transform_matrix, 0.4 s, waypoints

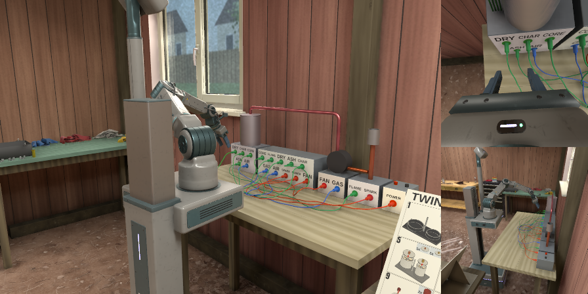R 617 378 164, 51 -6 -86, -12 -99 0, 56. Base. Camera -766 -890 522, 71 67 -19, 68 -73 -2
matrix: 0.851 -0.118 0.511 0.617 -0.102 -0.993 -0.060 0.378 0.515 0.000 -0.857 0.164; gripper: 0.056
base: 0.000 0.000 0.000

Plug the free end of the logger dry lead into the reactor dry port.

matrix: 0.856 -0.126 0.501 0.542 -0.109 -0.992 -0.064 0.354 0.505 0.000 -0.863 0.193; gripper: 0.110
